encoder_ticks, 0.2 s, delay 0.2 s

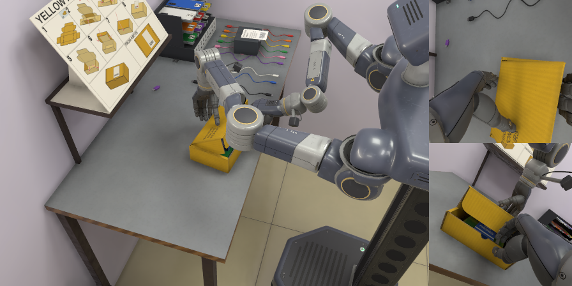R joints 26 96 -113 127 20 -81 116, 444 -37 92, 37 13 -92, 92 7 38, 16, tips 15 31 125, 21 62 126, 4 62 125, -12 63 121, -28 65 109. L joints -6 93 -90 36 90 -87 -4, 578 -14 98, -34 41 -85, -60 61 53, 96, tips 15 8 124, 21 -109 122, 4 -102 125, -12 -102 121, -27 -101 104. Torso joints 538. Base. Camera 140 856 1005, 31 -62 -73, -90 -43 -2
2343,3137,766,3495,2274,1125,3369,16,15,31,125,21,62,126,4,62,125,-12,63,121,-28,65,109,1980,3106,1022,2462,3074,1059,1997,96,15,8,124,21,-109,122,4,-102,125,-12,-102,121,-27,-101,104,538,0,0,2048

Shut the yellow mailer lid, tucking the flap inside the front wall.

2336,3124,753,3493,2250,1112,3382,18,15,31,125,21,62,126,3,65,126,-13,63,122,-28,66,109,2021,3104,1025,2526,3077,1096,2013,83,16,8,124,22,-96,127,4,-102,125,-12,-102,122,-28,-102,103,538,0,0,2048
